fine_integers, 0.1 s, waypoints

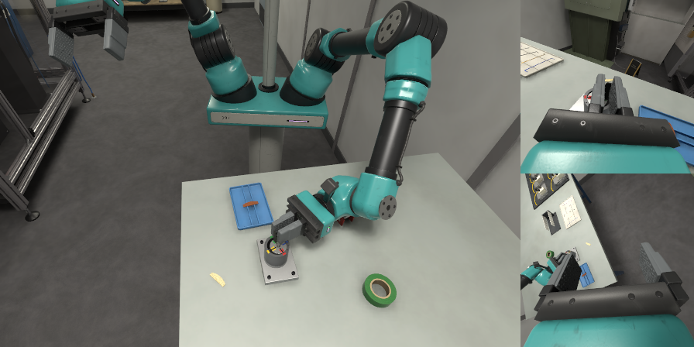R 621 -310 1229, 79 5 -61, -7 -98 -18, 94. L 772 38 942, 57 -82 1, -82 -57 -2, 11. Camera 1094 2 1431, -70 -2 -71, -4 100 2
62149,-30990,122922,-26986,2151,-13253,9400,77159,3815,94162,16263,-8711,16678,1137

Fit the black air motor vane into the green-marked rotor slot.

62154,-30988,122921,-26989,2152,-13252,9400,77078,3912,93988,16292,-8745,16484,911
